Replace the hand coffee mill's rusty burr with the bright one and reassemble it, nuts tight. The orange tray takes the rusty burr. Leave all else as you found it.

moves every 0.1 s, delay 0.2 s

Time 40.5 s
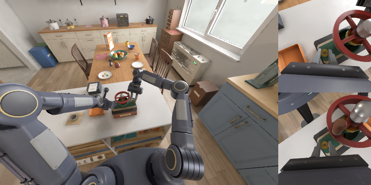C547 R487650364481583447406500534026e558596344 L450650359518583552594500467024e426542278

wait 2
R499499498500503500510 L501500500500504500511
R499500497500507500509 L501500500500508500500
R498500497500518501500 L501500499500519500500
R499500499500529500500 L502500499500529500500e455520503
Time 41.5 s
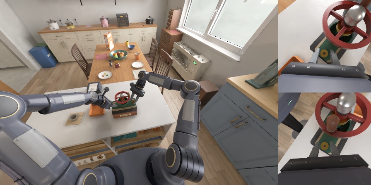C547 R486651364455583467440500580035e574589338 L451651359544584533560500420035e404553281

R500499502500546501500 L500499497500546500500
R501499501500546500500 L501500497500546500500
R501499501500543500500 L501500496500543499500
R500499501500541500500 L500500496500541500500
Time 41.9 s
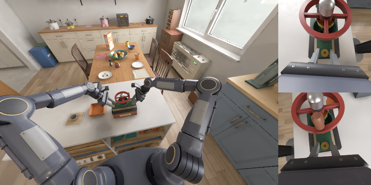C547 R486651365444583498497500600035e582578329 L451650358555583502503500400035e397564288

R501499501500537500500 L499500497500536500500
R501497501501532500500e449457475 L500499497499532500500
R501498501501528500482e450468477 L499499497499527501482
R502499500500522500500 L500499498500521501500
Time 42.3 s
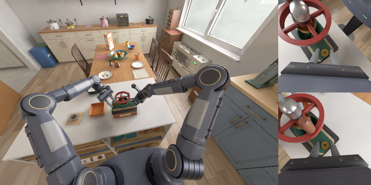C547 R486651366453583529553500585035e568555318 L451651357548583471447500415035e401576301

R501499499500513500500 L500500498500513500500
R500499499500501500500 L501500499500501500500
R499500498500487500500e528514515 L501500499500487500500
R499500498500478500500 L502500499500477500500
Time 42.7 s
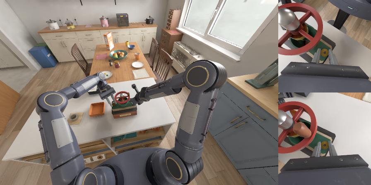C547 R487650366461583540572500570024e552545309 L450650357538583459428499431026e407581307

R499500497500473500500e550534525 L502500500500473500500
R499500497500471500490 L502500500500471500500
R498500497500466500500 L502500500501467500500
R498500496500459501500 L501500501501460501500
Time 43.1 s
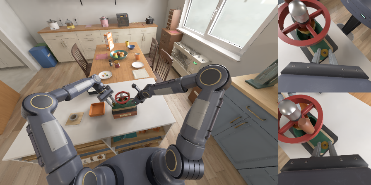C547 R487650366450583523541500591024e572558319 L451650357551583477460500409026e400575299

R498499496499455501500 L501500501500456501500
R499499496499453501500 L501500501500454500500
R499499496499453502500 L500500501500454500500
R499499496499454502500 L500500501499455500500
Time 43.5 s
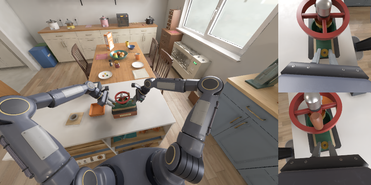C547 R487650365446584492486500599024e582576328 L451650358555583509515500401026e397566289

R500499496499455501500 L500500501500455500500
R501500496499456501500 L500501501500457500500
R501500497499461501500 L499500501500462500500
R501500497499470501500 L500500500500471500500
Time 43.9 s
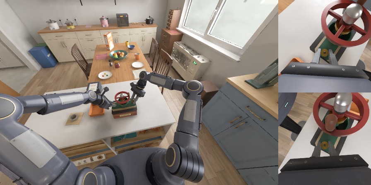C547 R487650364463583459427500568024e572591339 L450650359537583542574501433026e405552279

R501498497500480500500 L500499500500481500500
R500496498500491500500 L500496500500492500500
R500495498 L500495500
Re500505501
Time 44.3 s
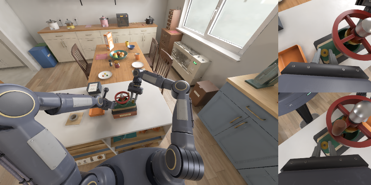C547 R487650364481583448406500535024e558595344 L450650359519583553594500466026e425542278

L501498500
hold
hold
R500493498 L500492499
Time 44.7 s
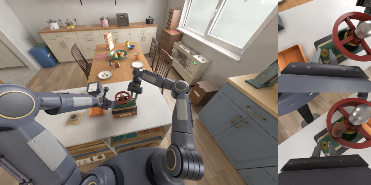C547 R487649364481583448406500535024e558596344 L450649359519583552594500466026e426541277

R501488498 L499486498
R505488499500505501500 L496484493
R511493502500510500500 L490489487
R520501505500517500500 L482501479
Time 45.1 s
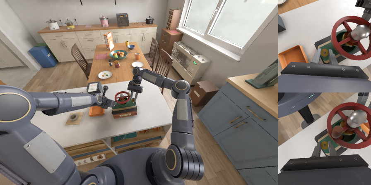C547 R487646363480583448407500535024e559594344 L450645359519583553594500466026e426540275

R525511506500522500500 L476515471
R527525506500524500500 L473528467
R523535505500521500500 L473536468
R518544504500516500500 L477544473
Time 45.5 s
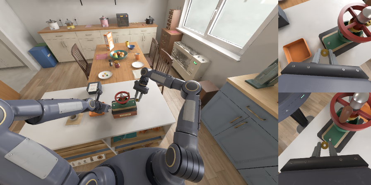C547 R498650366465583457422500563024e575593339 L439650347519583553594500466026e416541268

R511546502500510500500e515525499 L484545480
R506539501500505500500 L490540488
R503529500 L495531494
R502519499 L498520497
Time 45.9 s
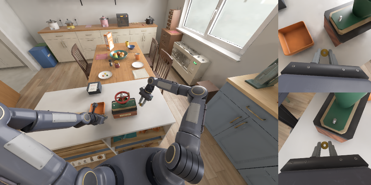C547 R503668368458583463434500575024e582599337 L432667339519583553594500466026e404549273

R501512499 L500512498
R500507499 L500507499
R500504499500501500518 L500504499500500500516
L500502499
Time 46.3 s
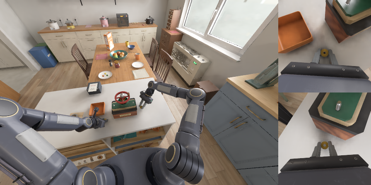C547 R504676368458583463435500576024e583605338 L432676338519583553594500466026e399556280

hold
hold
hold
hold
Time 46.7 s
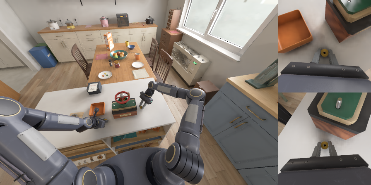C547 R504677368457583464435500576030e583605338 L432677338519583553594500466035e399557281

R500498500 L500498499
R502494502 L499494496
R505487504 L498489493
R509476507499501501500 L496481490499500501500
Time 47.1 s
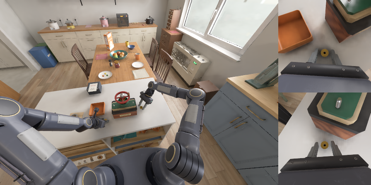C547 R504676368457583463435500576042e583605338 L431676337519583553594500466042e399556280

R510466509498502503540 L494473490496500501500
R502462505494506508540 L494470499492500503500
R490462500491511513540 L495469510488500505465
R479467494488515518540 L497468520484499505500
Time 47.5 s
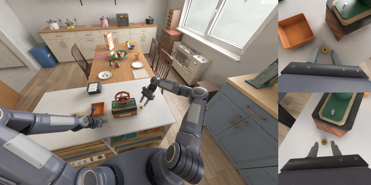C547 R507665372454580463437500578042e584601337 L429667334518585549594500466042e402550272

R471470489487517522540e520521491 L496465524482499506500
R467471487488517524539e523527488 L495464525481499508500
R467470487490517524500e522528487 L495464524481499508500e517498512
R470471489492517523500 L495467521482499507500e515507523
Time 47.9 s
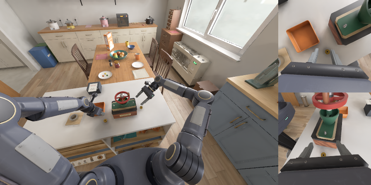C547 R495650368423553465459500591094e593607332 L427651344509597524594500466029e422540273

R475475491494514520500 L495474517485499505500
R483482493496510515500 L499482512490499504500
R489489495497506510500 L499489506494499502500
R495494497499503505500 L499494502497500501500
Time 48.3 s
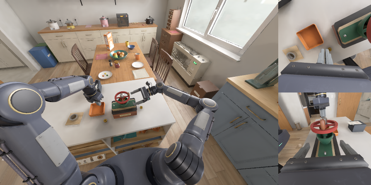C547 R485640365406527478477500597104e599616327 L426640352501600504595500468004e427542280

hold
hold
L499500499
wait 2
L499500499
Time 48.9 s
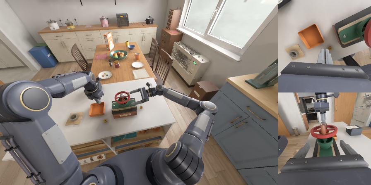C547 R483638364404521482481500598104e601620326 L426638353500600500595500468004e428544283

L498500499
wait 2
L500500499
hold
R497500498
R492502497
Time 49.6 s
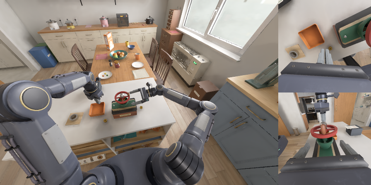C547 R483638364404521482481500598104e601620326 L425638353500600500595500468004e428544283

R483504496
R473505494
R470505493
R475505494
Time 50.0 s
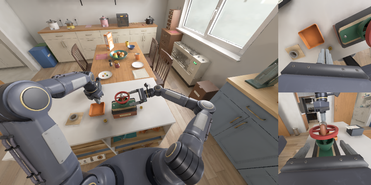C547 R478639363404521482481500598104e598621328 L425638353499600500595500468004e428544283

R481504495
R488502497
R492501497
R496500498
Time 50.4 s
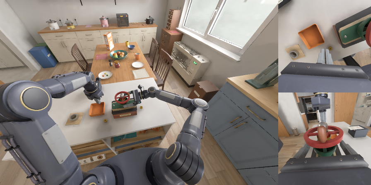C547 R468641361404521482481500598104e592622332 L425638353500600500595500468004e428544283

R498499499
R499499499
hold
R500500499500500500460
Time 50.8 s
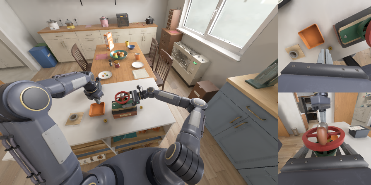C547 R466642361404521482481500598104e591622333 L425638353500600500595500468004e428544283

R500499499500500500460
R500499499500500500460
R500499499500500500462
hold
hold
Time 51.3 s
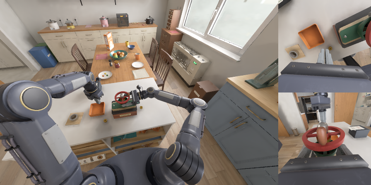C547 R466642361404521482481500598080e591622333 L425638353500600500595500468004e428544283

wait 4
R500496499
R500492499
R499484499
R499477498 L501499499
R501468498 L507500500
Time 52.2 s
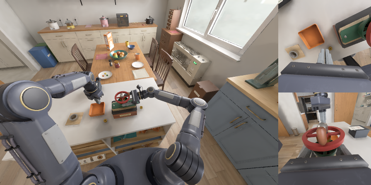C547 R466640361404521482481500598080e591620333 L425638353500600500595500468004e428544283

R505463500 L516503502
R517468503 L532506505
R530479505 L546509507
R545489509 L555510509
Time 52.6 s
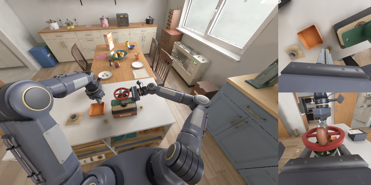C547 R467629361404521482481500598080e592613333 L428639354500600500595500468004e430544284

R555495510 L559511510
R561498511 L557511510
R560498510 L551510508
R556498510 L537507505
